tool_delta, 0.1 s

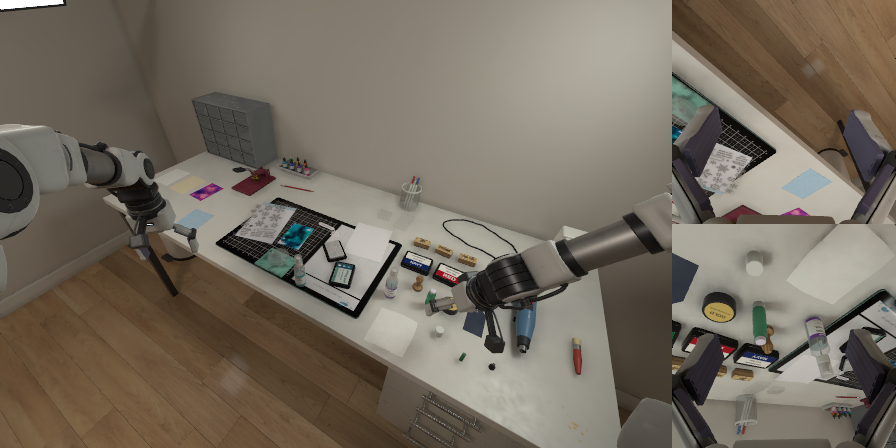R 263 573 376, -16 93 33, -98 -11 -16, 96. L -388 474 463, 0 100 0, -97 0 -24, 96. Camera 1476, 0 64 77, 100 0 0

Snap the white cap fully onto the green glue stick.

R497511527491496502500 L500500500500500500500
